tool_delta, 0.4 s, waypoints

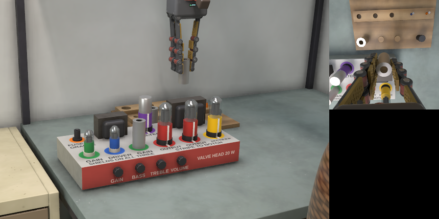R 59 313 1313, 0 100 1, 89 0 46, 26. Base. Camera 505, 1 32 95, 100 -3 0

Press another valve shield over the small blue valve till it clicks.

R421369490500499500491 B500500500
